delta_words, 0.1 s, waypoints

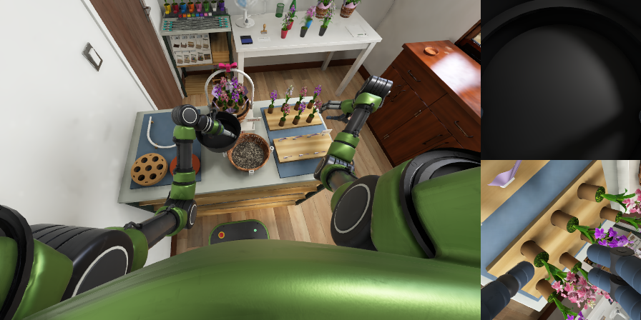R 434 621 575, -50 76 42, -75 -62 23, 46, tips 0 -32 145, 12 31 147, -12 31 147. L -102 630 454, 9 92 38, 98 0 -21, 126, tips 0 79 144, 12 -76 146, -12 -76 145. Base. Camera 804, 0 89 45, 100 0 0

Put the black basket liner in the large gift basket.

R right 0 tipaway 0 close 1t500500500i500500500m500500500 L right 104 down 11 near 31 tipnear 1 cw 17t500532476i500473483m500473483 B500500500
